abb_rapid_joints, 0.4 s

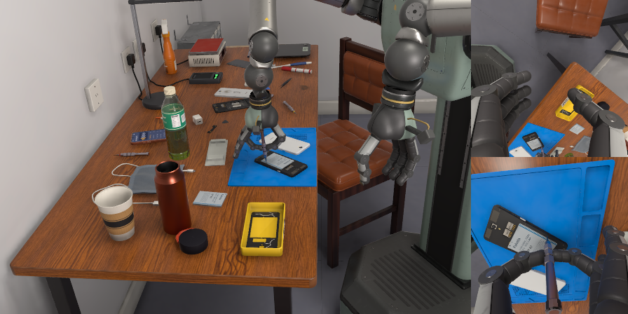R joints 115 27 -130 108 -61 14 -162, 496 -180 58, -4 -6 -100, 84 -54 0, 5, tips 0 -13 129, 23 81 144, 0 10 131, -23 81 144. L joints 139 55 -126 125 -76 15 -26, 472 291 216, 18 0 -98, 98 -2 18, 52, tips 0 36 145, 23 -34 146, 0 -34 146, -23 -34 146. Torso joints 629. Base. Camera 1056 971 770, -33 -80 -49, -90 42 -8
T_ROB_R: MoveAbsJ [114.7,27.2,-129.9,107.7,-60.8,14.1,-161.5], vmax, fine, tool0;
T_ROB_R: g_MoveTo 5.1;
T_ROB_R: Set_thumb [0.0,-13.0,128.9];
T_ROB_R: Set_index [23.0,80.6,144.5];
T_ROB_R: Set_middle [0.0,9.7,130.6];
T_ROB_R: Set_ring [-23.0,81.0,144.3];
T_ROB_L: MoveAbsJ [139.3,55.2,-126.2,125.3,-75.6,15.1,-25.7], vmax, fine, tool0;
T_ROB_L: g_MoveTo 52.5;
T_ROB_L: Set_thumb [0.0,35.9,145.2];
T_ROB_L: Set_index [23.0,-34.2,146.4];
T_ROB_L: Set_middle [0.0,-34.3,146.5];
T_ROB_L: Set_ring [-23.0,-34.5,146.2];
Set_torso [628.6];
Set_base [0.0,0.0,0.0];

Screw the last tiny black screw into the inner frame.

T_ROB_R: MoveAbsJ [112.2,29.4,-126.6,106.6,-63.5,14.1,-139.3], vmax, fine, tool0;
T_ROB_R: g_MoveTo 0.0;
T_ROB_R: Set_thumb [0.0,8.2,112.3];
T_ROB_R: Set_index [23.0,81.5,143.9];
T_ROB_R: Set_middle [0.0,-23.1,98.3];
T_ROB_R: Set_ring [-23.0,81.5,143.9];
T_ROB_L: MoveAbsJ [139.2,55.1,-126.2,125.2,-75.6,15.1,-25.7], vmax, fine, tool0;
T_ROB_L: g_MoveTo 52.3;
T_ROB_L: Set_thumb [0.0,36.0,145.1];
T_ROB_L: Set_index [23.0,-34.3,146.3];
T_ROB_L: Set_middle [0.0,-34.0,146.6];
T_ROB_L: Set_ring [-23.0,-34.3,146.7];
Set_base [0.1,0.0,0.0];
